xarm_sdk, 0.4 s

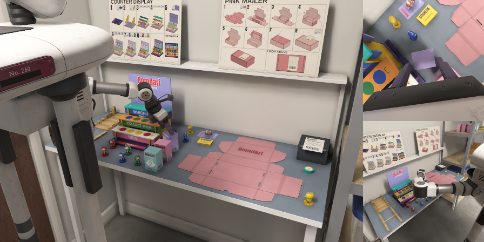R 785 18 114, 37 -21 -91, -50 -87 0, 68. Base. Camera -312 -653 737, 80 43 -41, 46 -89 -4
arm.set_servo_cartesian([785.0, 18.4, 114.4, -180.0, -25.1, -29.8])
arm.set_gripper_position(523)
base.move(0.0, 0.0, 0.0)

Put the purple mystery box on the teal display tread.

arm.set_servo_cartesian([787.8, 16.9, 107.4, -180.0, -25.1, -29.8])
